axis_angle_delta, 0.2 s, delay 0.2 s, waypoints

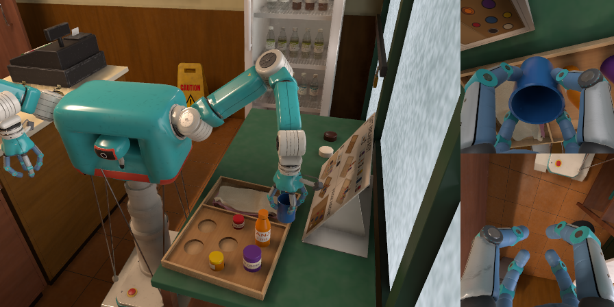R 329 -164 221, 0 -1 -100, 54 84 -1, 32, tips 0 -22 123, 23 0 123, 0 23 123, -23 0 123. L 227 611 132, -1 1 -100, 92 39 0, 48, tips 0 30 123, 31 0 123, 0 -31 123, -32 0 123. Base. Camera 1031 651 841, -81 -21 -55, -23 97 -3

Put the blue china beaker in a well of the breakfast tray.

right position: -0.1 0.1 -0.1; rotation: -0.40 -0.91 0.11 0.1; gripper: 3.3; index: 0.0 0.0 0.1; middle: 0.0 0.0 0.0; ring: -0.1 0.0 0.0
left position: -0.1 -0.4 0.0; rotation: -0.52 0.12 -0.85 0.5; gripper: 3.3; thumb: 0.0 -1.5 -0.5; index: -2.3 -0.2 -0.9; middle: 0.0 2.4 -1.0; ring: 2.3 -0.2 -0.9
base: 0.0 0.0 0.0
